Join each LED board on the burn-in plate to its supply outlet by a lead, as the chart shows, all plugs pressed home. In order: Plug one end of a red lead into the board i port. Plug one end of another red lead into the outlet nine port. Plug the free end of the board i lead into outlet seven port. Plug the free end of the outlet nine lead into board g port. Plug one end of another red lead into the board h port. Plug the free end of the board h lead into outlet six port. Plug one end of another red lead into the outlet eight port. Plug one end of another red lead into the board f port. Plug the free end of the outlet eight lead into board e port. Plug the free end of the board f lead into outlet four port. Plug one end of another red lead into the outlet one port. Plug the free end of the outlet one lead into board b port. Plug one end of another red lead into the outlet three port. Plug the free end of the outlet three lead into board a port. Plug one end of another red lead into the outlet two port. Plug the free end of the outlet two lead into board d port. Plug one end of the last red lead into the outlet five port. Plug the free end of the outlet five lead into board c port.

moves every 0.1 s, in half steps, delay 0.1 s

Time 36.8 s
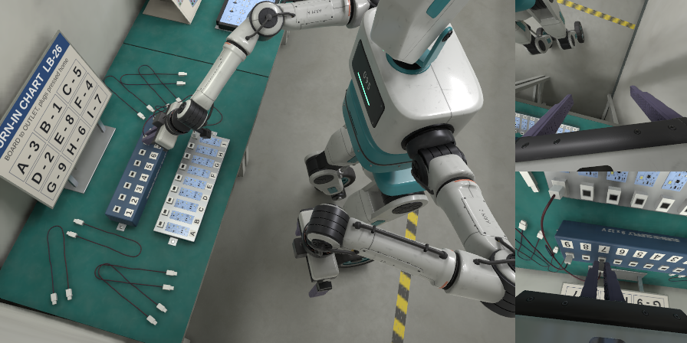C565 R421777408438577518473500404012e508701451 L532735305500600500517500401128e604670282

R500512500
R500512500501500499500
hold
hold
R500520500
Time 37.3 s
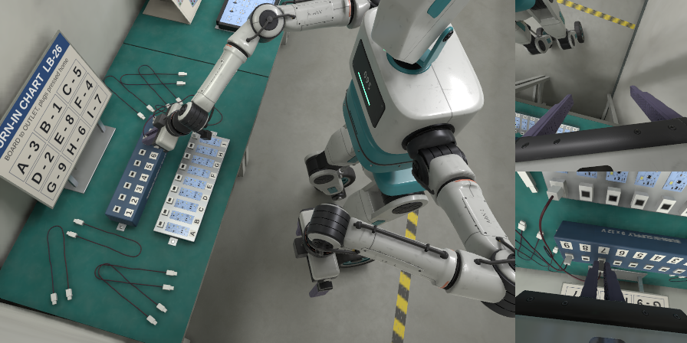C565 R421778408438576518472500404012e508701450 L532735305500600500517500401128e604670282

R500524500
R500530500
R500526500
R500524500
hold
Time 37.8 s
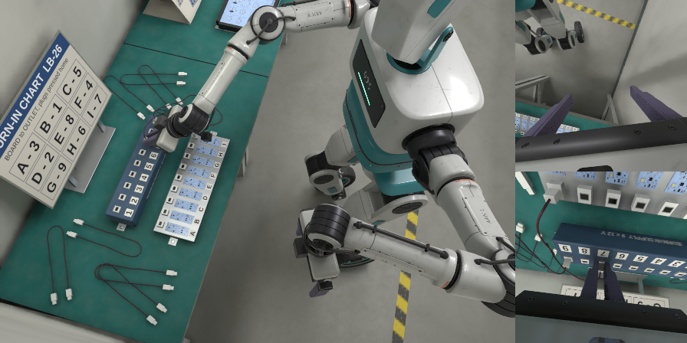C565 R421780408437576519472500404012e508703450 L532735305500600500517500401128e604670282

hold
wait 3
R500508500
R500500500499498496513
hold
R500498500
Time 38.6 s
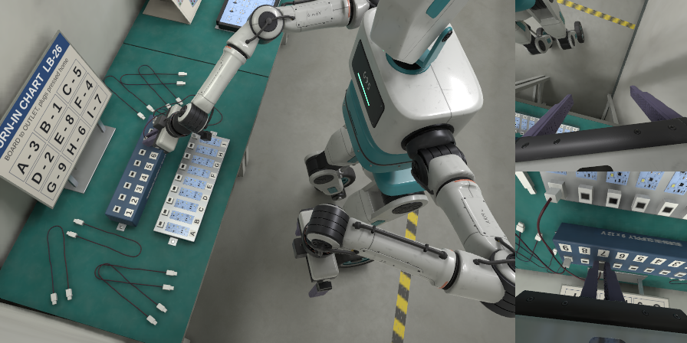C565 R421780408438576518473501404012e508702450 L532735305500600500517500401128e604670282

hold
hold
hold
R504496499
R517478495
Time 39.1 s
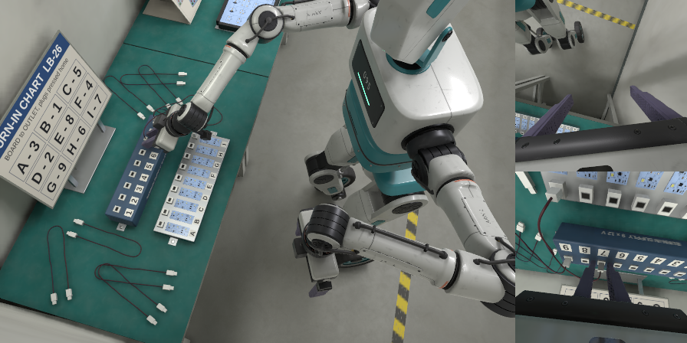C565 R421779408438577518473501404025e508702450 L532735305500600500517500401128e604670282

R527456492499502501500e502452511
R526428493493510504500
R520412495484520506500
R517424501470532508500
R517448507460542512500
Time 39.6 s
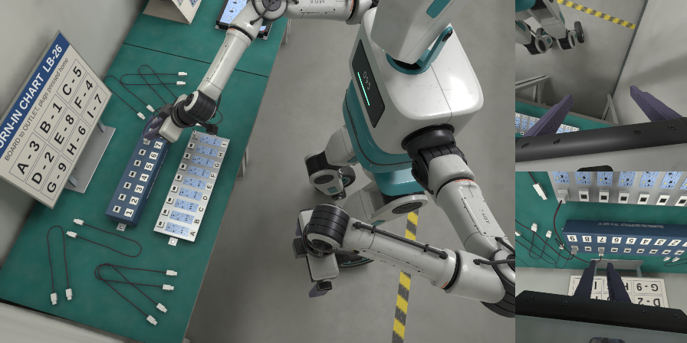C565 R427762406437576517463490408025e509690454 L532735305500600500517500401128e604670282

R525468515457548515500
R536480519457548515500
R541492522455548513500
R543502523453548513500
R543508523453546513500
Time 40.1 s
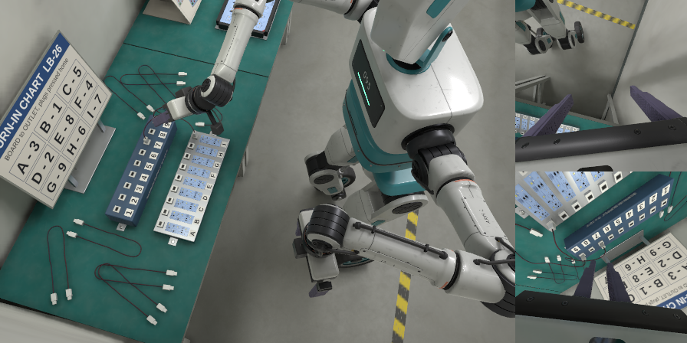C565 R436756411434574514433450445025e509681465 L532735305500600500517500401128e604670282

R543512521454546512500
R543512521454546512500
R543514523454546512500
R541514525451546512500
R543514523451546512500e500516535
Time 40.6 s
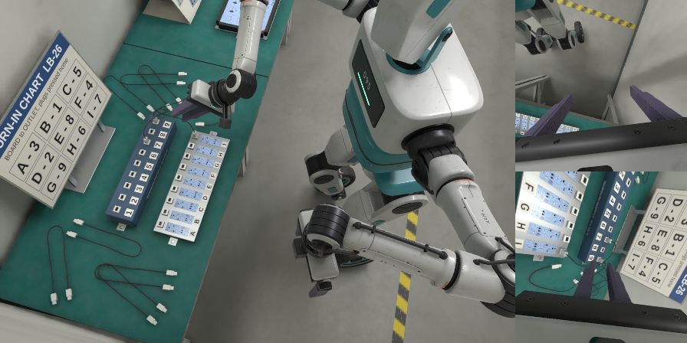C565 R448759418430571511429430504025e509682477 L532735305500600500517500401128e604670282

R543514521451546509500e500518533
R541514522451544509500e501518534
R543514523450544510500
R543514523450544510500
R541516522451544509500
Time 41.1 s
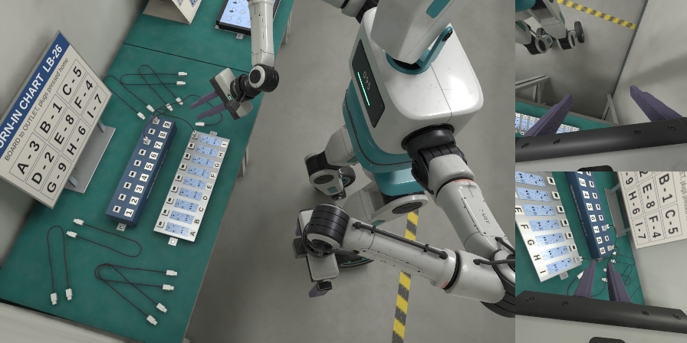C565 R459762423428569508447438558025e509687488 L532735305500600500517500401128e604670282

R539518522451544509500
R539522522449542509500
R536528522449542509500
R529536520449542509500
R518544516452538506500e505552520
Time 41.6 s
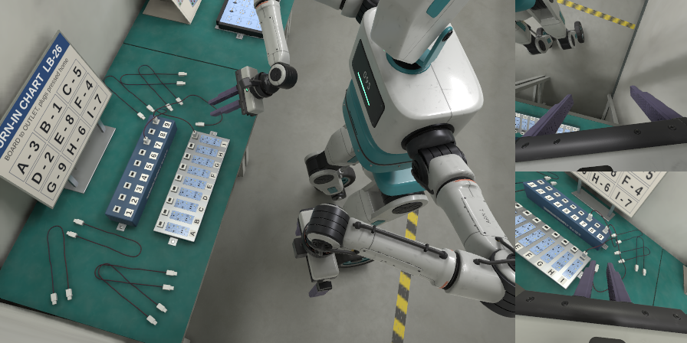C565 R470768429425566505483474595025e510700497 L532735305500600500517500401128e604670282

R504548510466526504500
R494548505484512503500
R493532501496504501500
R497512500
hold
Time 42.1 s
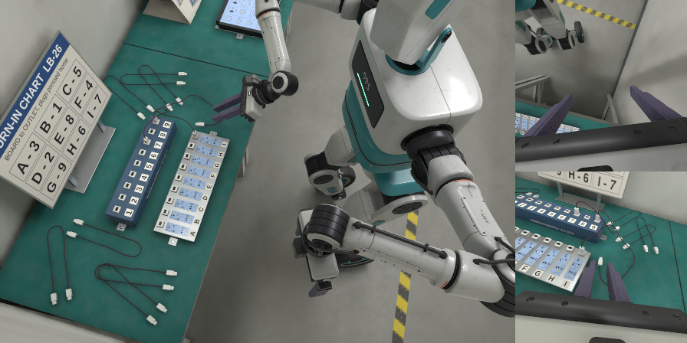C565 R471779432423564504504500600025e511711499 L532735305500600500517500401128e604670283

hold
hold
R484500501
R469502501
R462502502
R459504502
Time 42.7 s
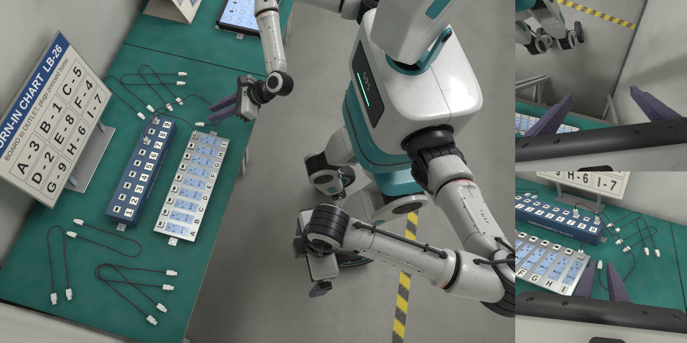C565 R467780432423564504504499600025e511711500 L532735305500600500517500401128e604670283

R462514502e500498500
R469526501
R482534500
R493542501499502499500
R499538501
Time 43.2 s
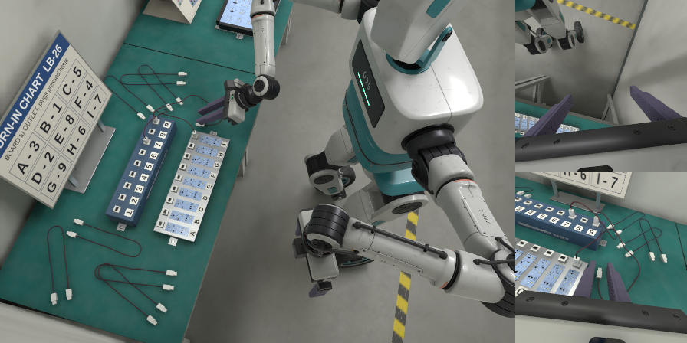C565 R459786433424564504505499600025e511712499 L532735305500600500517500401128e604670282

R499532499
R499524499
R500518500
R501512501
R500510500
